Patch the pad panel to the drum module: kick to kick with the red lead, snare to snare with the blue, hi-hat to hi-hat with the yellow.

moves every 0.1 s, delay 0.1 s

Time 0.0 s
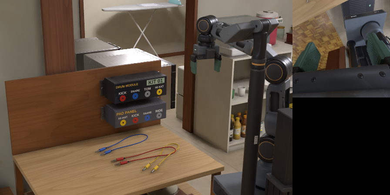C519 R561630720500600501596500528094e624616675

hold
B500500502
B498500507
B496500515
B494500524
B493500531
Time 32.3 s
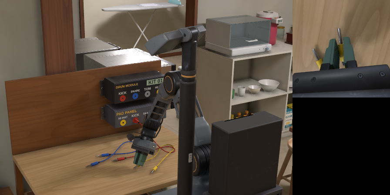C519 R488737717468585459421500562012e530632687

R474513489500515501500
R483510493500510500500
R492506497
hold
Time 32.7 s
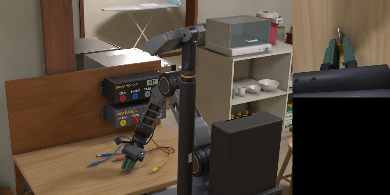C519 R476741712459585467436500577012e525633685

hold
hold
R500500500500501500522
hold
R500500500500500500500
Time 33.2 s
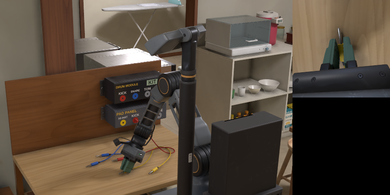C519 R475742712459585467438500578012e525633685

hold
hold
hold
hold
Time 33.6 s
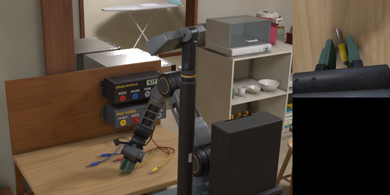C519 R475742712459585467438500578029e525633685

hold
R500498501
R501491506500502500500
R502484513501504499500
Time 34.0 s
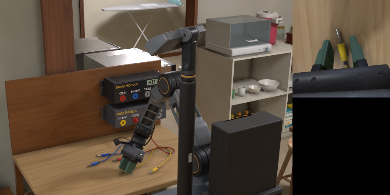C519 R475741712459585467438500578034e525633685

R504479525502507497500
R505478537502511496500
R507479546503514495500
R508483549503515495500
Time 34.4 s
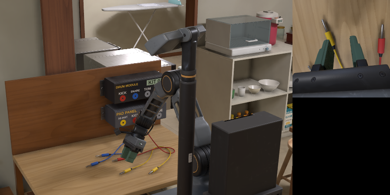C519 R477733724459588475448500586034e528631684

R507492547503514495500
R506501542502512495500
R505506532502510496500
R503507522501507498500
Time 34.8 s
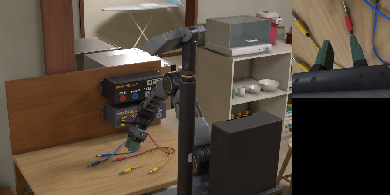C519 R481730743462591486466500594034e530633689

R502505512501504499500
hold
hold
hold
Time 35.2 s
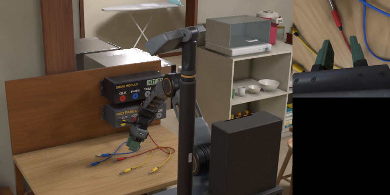C519 R481732748462592489471500596034e529636692

R492503497499496502500
R485507494498492504500
R479512492497489506500
R479515491497488507500
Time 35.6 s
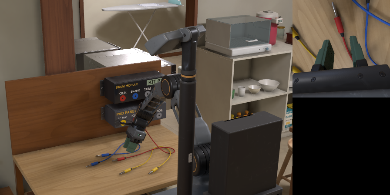C519 R477733746460590484463500593034e528637693

R483516493498491505500
R488516494499494503500
R494513497499497502500
R498510499
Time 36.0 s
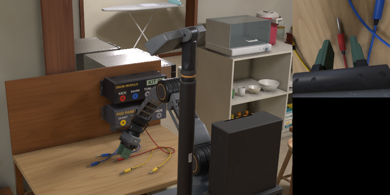C519 R470740743457587476452500588034e524643697

R500505500
R500502500
hold
R500501500500500500466
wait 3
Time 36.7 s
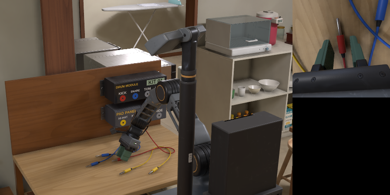C519 R470742743456587476452500588034e523645698

hold
hold
hold
hold
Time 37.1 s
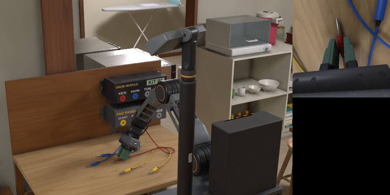C519 R470742743456587476452500588013e523645698

hold
hold
R501489503500505500500
R501475508500511500500
R503461517500521500500
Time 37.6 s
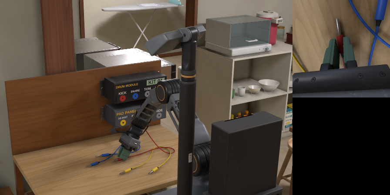C519 R470741744456587477454500589012e523644697

R504454524500530500500
R506450529500536500500
R506451531500538499500
R506455531500538499500
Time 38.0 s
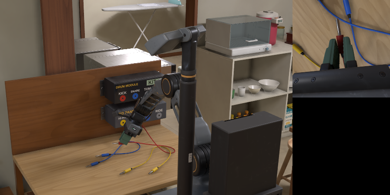C519 R472722752450587496492500600012e529635690

R506458529500536500500
R506461526500534500500
R506464525500532500500
R506466524500530500500
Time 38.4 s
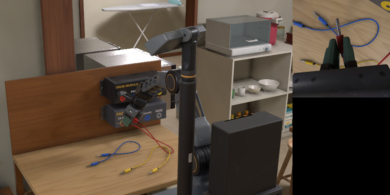C519 R475704765455587522543500590012e532629684

R506467523500529500500
R505470520500526500500
R504475518500523500500
R503481516500519500500
